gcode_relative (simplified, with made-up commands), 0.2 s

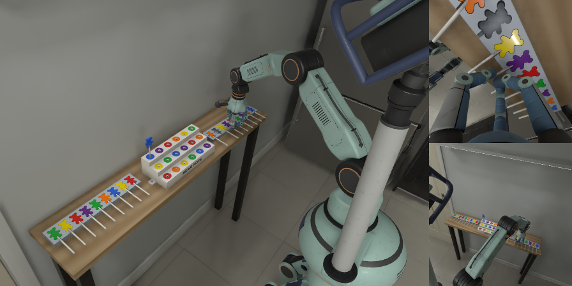R 567 -200 39, 0 0 -100, 39 -92 0, 12, tips 0 -17 146, -6 -3 134, -15 9 147. Base. Camera -58 828 908, 44 -63 -64, -77 -63 9

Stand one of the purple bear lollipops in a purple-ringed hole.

G91 G1 X0.9 Y0.0 Z-4.0 A0.0 B0.0 C-0.3 S11.7
